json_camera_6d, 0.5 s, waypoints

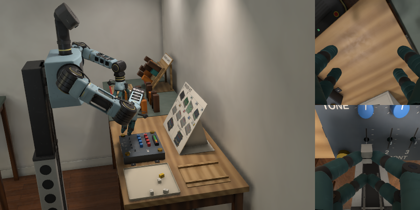R -171 144 2013, -30 92 26, 18 32 -93, 9, tips 18 -13 130, 19 12 131, -19 5 129, -19 -6 129. L -218 -20 2280, 5 94 34, 44 -32 84, 80, tips 19 48 131, 19 -48 131, -19 -47 131, -19 47 131. Base. Camera 902, -4 -94 -34
{"right": {"position": [-0.171, 0.144, 2.013], "rotation": [0.936, 0.231, 0.265, 0.184, 0.318, -0.930], "gripper": 0.009, "thumb": [0.018, -0.013, 0.130], "index": [0.019, 0.012, 0.131], "middle": [-0.019, 0.005, 0.129], "ring": [-0.019, -0.006, 0.129]}, "left": {"position": [-0.218, -0.020, 2.280], "rotation": [-0.898, -0.108, 0.427, 0.438, -0.323, 0.839], "gripper": 0.080, "thumb": [0.019, 0.048, 0.131], "index": [0.019, -0.048, 0.131], "middle": [-0.019, -0.047, 0.131], "ring": [-0.019, 0.047, 0.131]}, "base": [0.000, 0.000, 0.000]}

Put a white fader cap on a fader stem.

{"right": {"position": [-0.171, 0.143, 2.016], "rotation": [0.937, 0.225, 0.266, 0.185, 0.324, -0.928], "gripper": 0.000, "thumb": [0.018, -0.004, 0.126], "index": [0.019, -0.003, 0.123], "middle": [-0.019, -0.005, 0.124], "ring": [-0.019, 0.002, 0.124]}, "left": {"position": [-0.218, -0.020, 2.279], "rotation": [-0.898, -0.108, 0.427, 0.438, -0.324, 0.839], "gripper": 0.080, "thumb": [0.019, 0.048, 0.131], "index": [0.019, -0.048, 0.131], "middle": [-0.019, -0.048, 0.131], "ring": [-0.019, 0.048, 0.131]}, "base": [0.000, 0.000, 0.000]}
